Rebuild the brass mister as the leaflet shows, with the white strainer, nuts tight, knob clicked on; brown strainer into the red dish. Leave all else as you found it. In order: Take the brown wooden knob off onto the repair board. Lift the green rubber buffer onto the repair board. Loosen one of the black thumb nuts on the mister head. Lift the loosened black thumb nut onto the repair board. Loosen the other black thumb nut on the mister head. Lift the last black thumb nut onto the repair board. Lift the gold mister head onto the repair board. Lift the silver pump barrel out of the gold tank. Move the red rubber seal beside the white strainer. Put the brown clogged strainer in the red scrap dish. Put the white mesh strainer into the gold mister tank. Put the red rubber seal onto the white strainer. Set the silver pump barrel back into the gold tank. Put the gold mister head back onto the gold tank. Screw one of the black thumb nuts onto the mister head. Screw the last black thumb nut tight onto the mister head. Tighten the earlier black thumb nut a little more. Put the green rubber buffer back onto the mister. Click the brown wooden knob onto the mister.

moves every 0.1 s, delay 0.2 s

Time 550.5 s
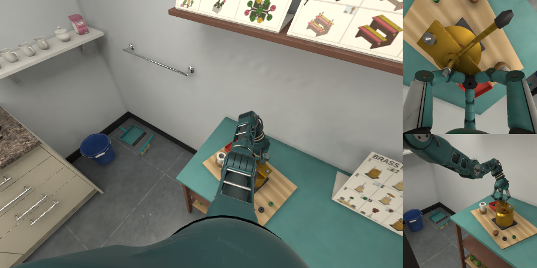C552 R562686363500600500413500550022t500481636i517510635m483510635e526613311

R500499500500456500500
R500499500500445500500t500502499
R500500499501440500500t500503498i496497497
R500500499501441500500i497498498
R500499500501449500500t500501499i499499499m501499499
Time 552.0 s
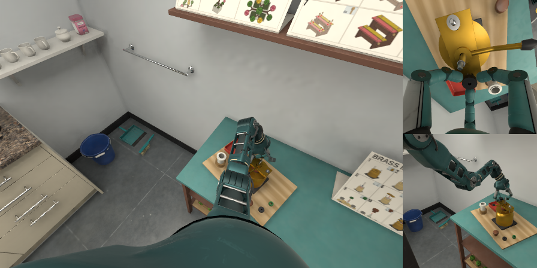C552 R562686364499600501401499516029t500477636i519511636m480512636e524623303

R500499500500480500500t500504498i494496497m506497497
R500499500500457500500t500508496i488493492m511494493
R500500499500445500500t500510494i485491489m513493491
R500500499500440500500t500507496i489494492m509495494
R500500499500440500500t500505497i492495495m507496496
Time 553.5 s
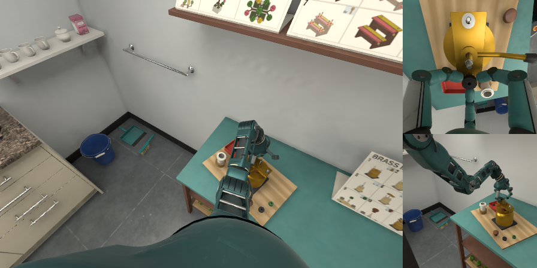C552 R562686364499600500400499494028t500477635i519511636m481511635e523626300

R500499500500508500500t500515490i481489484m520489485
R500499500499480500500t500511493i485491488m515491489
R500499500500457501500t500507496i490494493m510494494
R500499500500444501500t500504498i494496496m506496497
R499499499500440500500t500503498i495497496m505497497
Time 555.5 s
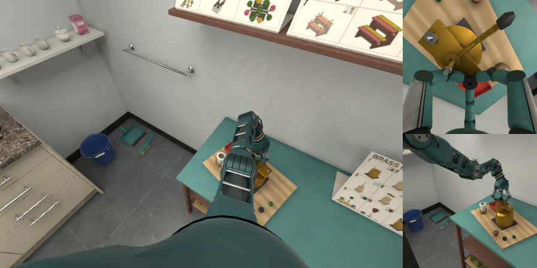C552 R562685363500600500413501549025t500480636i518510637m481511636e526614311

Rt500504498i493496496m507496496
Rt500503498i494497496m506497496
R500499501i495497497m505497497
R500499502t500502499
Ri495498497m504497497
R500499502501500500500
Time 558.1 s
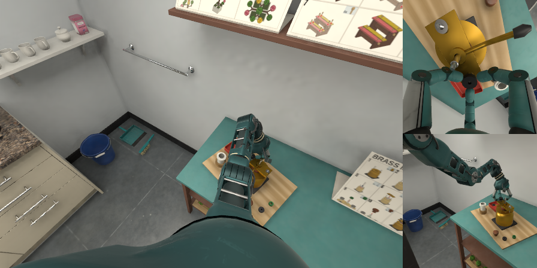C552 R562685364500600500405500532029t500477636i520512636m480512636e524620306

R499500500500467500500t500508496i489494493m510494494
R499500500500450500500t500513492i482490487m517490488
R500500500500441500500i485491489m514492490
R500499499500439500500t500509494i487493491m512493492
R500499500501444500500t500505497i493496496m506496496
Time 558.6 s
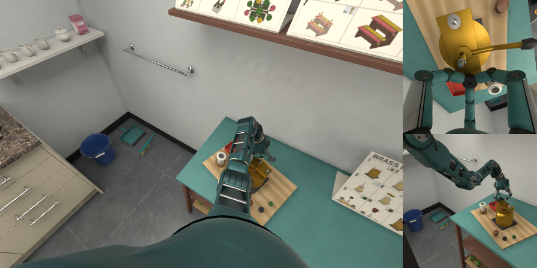C552 R562685364499600500400499494022t500481635i517510635m484509634e523624303

R501499500501455500500t500499500i499500500m501500500
R501499500501477499500i501500500m499500500
R501500500501507499500t500498500i501501500m499501500
R500501500500533500500i502501499m499501499
R499500500500550501500
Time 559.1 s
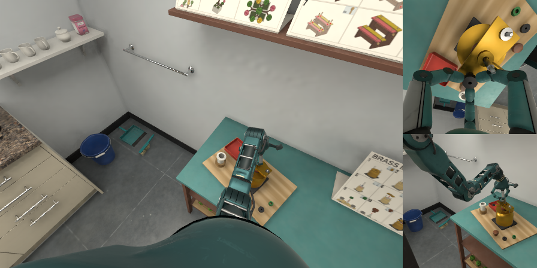C552 R562685364500600500429500430025t500479636i518511636m482510635e524633291

R500500501500558500500t500499500
R500500501499561499500
R501499500499556499500t500500501i500500502m499501502
R500498500500546499500t500507497i493496497m507496497
R500499499500523500500t500502500i500500501m500500501
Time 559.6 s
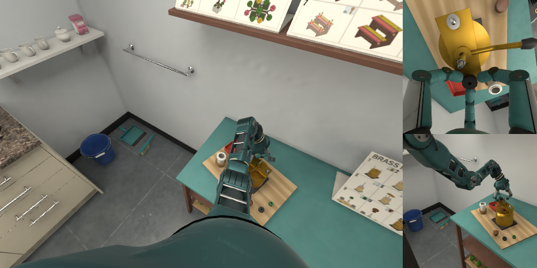C552 R562685364500600500401500516028t500477636i520512635m481511634e523624302

R500499500499493500500t500502499i498499499m502499499
R500499500500467501500t500508496i489494494m510494494
R499500500500450501500t500514491i482489486m517490487
R500500499500441500500t500511493i485491489m513492491
R500500499500438500500t500510494i486492491m512493492
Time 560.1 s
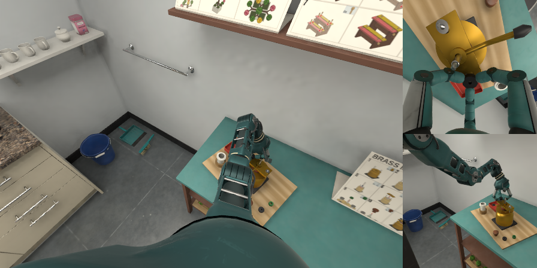C552 R562685364499600500401499515023t500480635i518510635m484509634e524620306

R500500499501444500500t500505497i493496496m507496496
R500500499501455500500t500499500i499500500m501500500
R501500500i501500500m499500500
R501500500501506500500t500498500i502501500m498501500
R500500500501532500500
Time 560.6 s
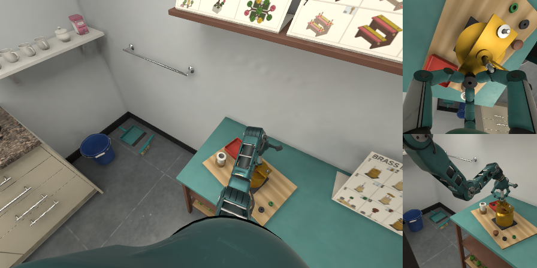C552 R562685364500600499429499430024t500479636i518510636m483510635e524632292

R499500500500550500500
R500500501500559500500t500499500
R500500501500561500500
R501500501499555499500t500501500m499501501
R501499501499545499500t500507497i493496496m507496497
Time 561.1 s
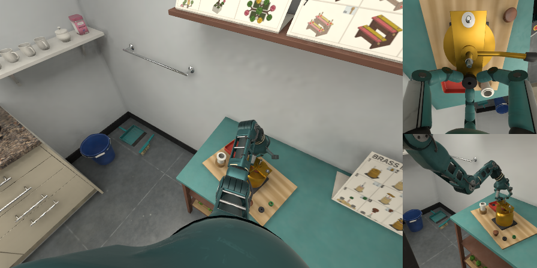C552 R562685364499600500400499495028t500477636i520511636m482511635e523628298

R500498500500531500500t500513493i485491490m514492491
R500499499500515500500t500516490i480489485m519489485
Rt500511494i485491490m514492490
Rt500509495i487492492m512493492
Rt500508495i488493492m511494493
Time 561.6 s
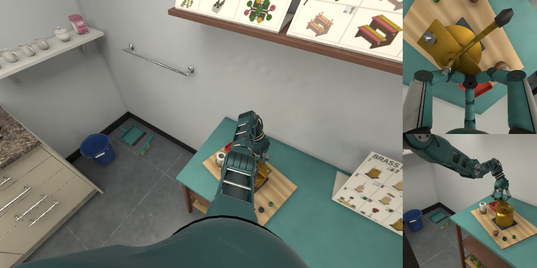C552 R562685364500600500414500551023t500481635i518510635m483510634e526613311

Rt500507496i490494494m509495494
R500499500500497500500t500506497i492495495m508496495
R500499500500486500500t500505497i493496495m506496496
R499499500500472500500t500504497i494496496
R499500500501456501500t500503498i495497497m505498497
R499500500501445501500m504498498
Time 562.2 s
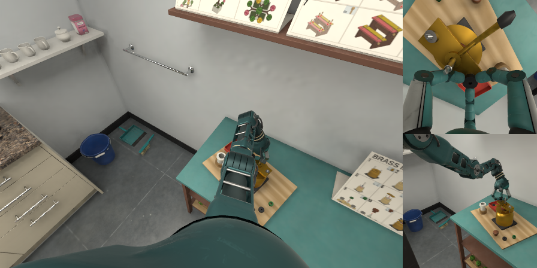C552 R562685364500600499410500543023t500481635i518510635m483510635e526615310

R500499500501440500500
R500499500500440499500t500503499i496498498m503498499
R500500500500449499500t500501499i499499499m501499499
R500500500501463500500t500499500i501500500m500500499
R501500500501492500500m499501500
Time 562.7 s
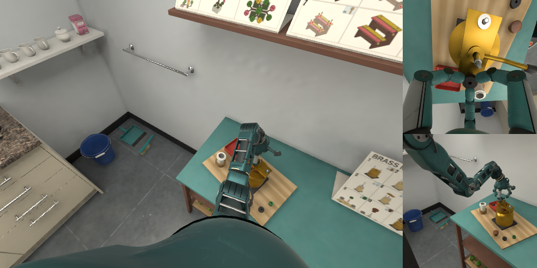C552 R562685364499600499412499452023t500480636i518510635m483510635e523631295

R501500499500521500500t500498500i501501500m498501500
R500500499499543500500t500498500
R499500500500555500500
R500500501500560500500t500499500
R501500501499560499500t500503501i498499501m501499501
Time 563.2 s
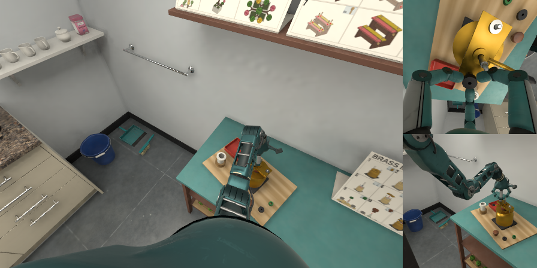C552 R562685364499600500412499453028t500478636i520511636m481511635e523631294

R501499500499551499500t500503500i497499499m502499500
R500499499499536499500t500508496i490494494m509495495
R500499499499508500500t500512492i484491488m515491489
R500499500500480500500t500511493i486492490m514492490
R499499500500457501500t500508495i488493492m511494492
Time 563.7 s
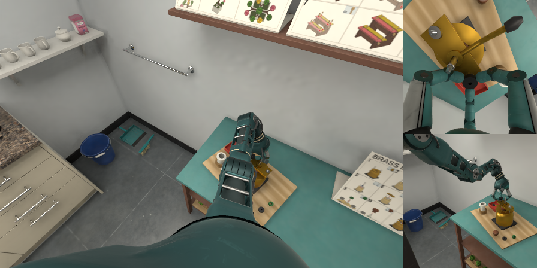C552 R562685364500600500410500543024t500480636i518510636m483510635e525616309

R499498500500444500500t500506496i490494493m509495494
R499499500500439500500t500505497i492495495m508496495
R500499499501440500500t500503498i494497497m505497497
R500498500501449500500t500501499i498499499m502499499
R500499500501464499500t500500499i501500500m500500499
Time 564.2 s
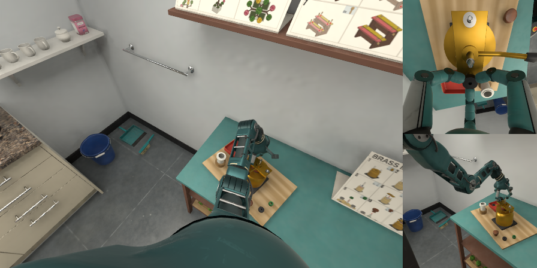C552 R562685364499600499404499472022t500481635i517510635m483510635e523628297

R500499500501492500500t500499500m499500500
R500499500501520500500t500499500i501501500m499501500
R500500500500543500500t500498500m499501500
R500500500500555500500i501501499
R500500501500560500500
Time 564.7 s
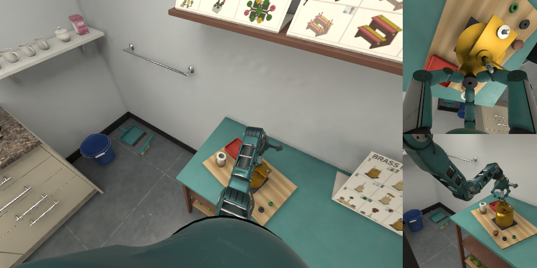C552 R562685364500600500421500438026t500479636i519511636m482511635e523632292

R500500501500560500500t500502501i498499501m501499501
R500499500499551499500t500503500i496498499m503498499
R501499499499536499500t500510495i488493492m512493492
R500499500499508500500t500515490i481489485m518490485
R500499500500480500500t500512492i484491488m515491489
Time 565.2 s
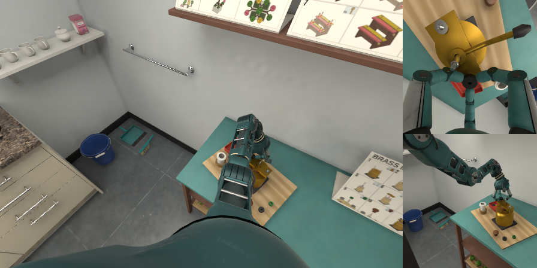C552 R562685364500600500405500532026t500479636i519511636m482510636e525619307

R499498500500457500500t500509494i486492491m513493491
R499498500500445500500t500507495i488493492m510494493
R500499499500440500500t500506496i490494494m509495494
R500499499501440500500t500504498i493496496m506497497
R500499500501448500500t500501499i498499499m502499499
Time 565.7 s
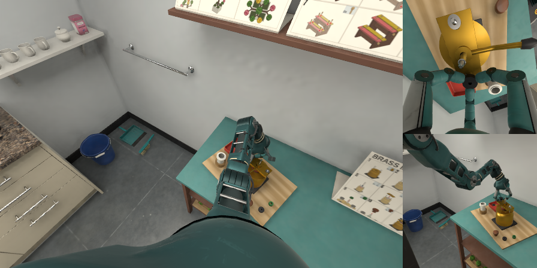C552 R562685364499600499400499494022t500481635i518510635m484509635e523625301

R500499500501463500500t500499500i501500500m500500499
R501499500501492500500m499501500
R500499500501520500500t500499500i501501500m499501500
R499500500500542500500t500498500i502501500m499501500
R499500501500555500500m499500499
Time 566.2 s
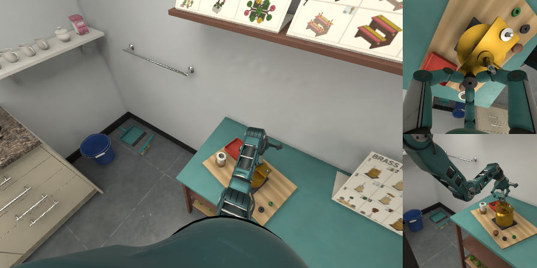C552 R562685364500600500428500430026t500479636i519511636m482510635e524633291

R500500501499561500500t500499499i500500499
R501500500499560499500t500502501i498499501m501499502
R501499500499551499500t500503500i498499499m501499500
R501499500500538499500t500508496i490495494m509495494
R500499500500522500500t500512493i485491490m515492490
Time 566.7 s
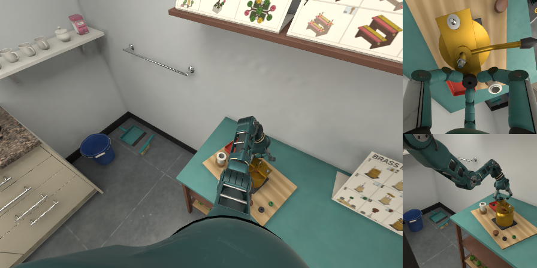C552 R562685364499600500401499516028t500478636i520511636m481511635e524622304

Ri486492491m513493492
Rt500508496i488493493m510494494
Rt500505497i492495495m507496496
Ri493496496m506497497
Rt500504498i494497497m504498498
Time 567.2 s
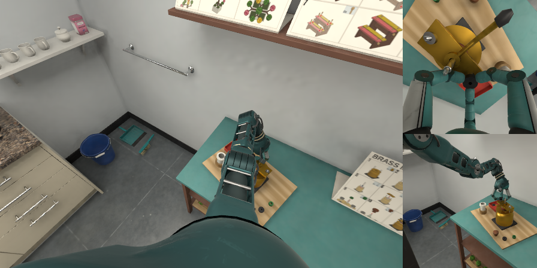C552 R562685364500600500413500550023t500481636i518510635m483510635e526613312

R499500500t500503498i495497497
Ri496498498m503499499
Rt500502499
Ri497498498m502499499
hold
Rm502499499
R499500500500493500500
R499500500500479500500
R499501500500463500500
R499501500500450500500t500504498i496497498m503499499
R499500499500442500500i495497497m504498498
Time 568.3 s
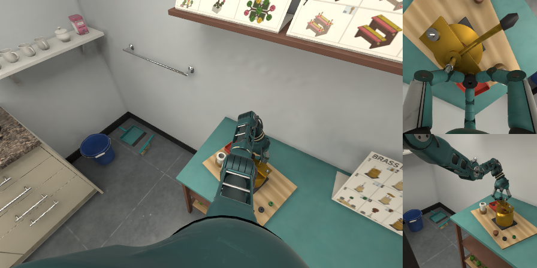C552 R562685364500600500408500538024t500480636i518510636m483510635e525617309

R499500499501439500500t500505497i494496496m505498497
R500501500501444500500t500503499i497498499m502499499
R500500500501455500500t500501500i501500500m499500500
Rt500499500i501501500
R500501500501507500500t500498500i502501500m498501500
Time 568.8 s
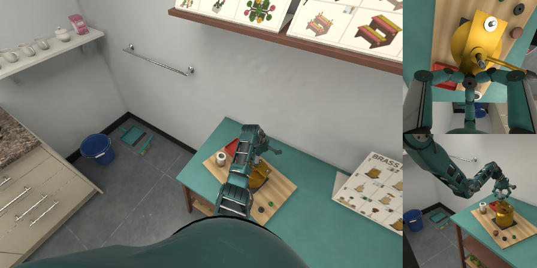C552 R562685364500600499417499445023t500480636i518510635m483510635e523631293

R499501500500533500500t500497500i502501500m498501500
R499500500500550500500t500498500
R500500501500558500500
R501500501500561499500
R501499501499556499500t500501500
